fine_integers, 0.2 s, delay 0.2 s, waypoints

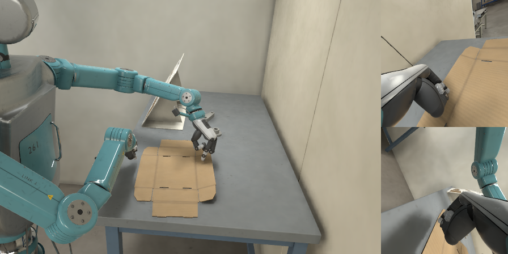R 380 193 38, 29 33 -90, -23 93 27, 0, tips 21 44 80, 17 47 124, 6 44 74. L 620 222 35, -16 -19 -97, -86 51 4, 0, tips 21 -45 80, 16 -57 127, 6 -44 74. Base. Camera 550 -788 618, 2 91 -42, 100 0 5
38015,19336,3820,-2557,27645,4463,0,2095,4371,8034,1739,4658,12412,600,4368,7442,61986,22236,3518,14446,-25140,1243,0,2077,-4452,8045,1594,-5675,12691,585,-4370,7436,0,0,0

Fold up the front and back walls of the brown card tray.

42012,16055,2469,-2085,30352,5089,0,2090,4380,8000,1698,4792,12489,601,4368,7432,66548,19025,4486,15158,-27067,3036,0,2124,-4419,8129,1720,-4869,12445,584,-4370,7427,-5,51,2
